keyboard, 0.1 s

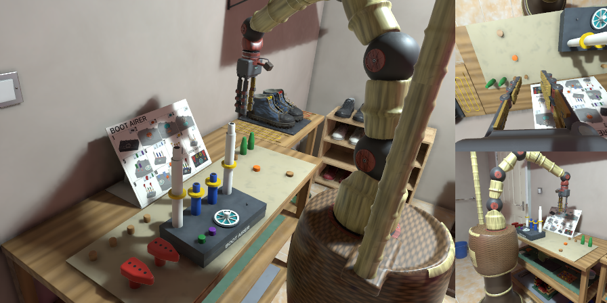R 95 432 1228, -1 100 -3, -62 -3 -78, 46. Camera 741, 3 45 89, 100 -6 0

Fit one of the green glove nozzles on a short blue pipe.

> d5 f11 w21
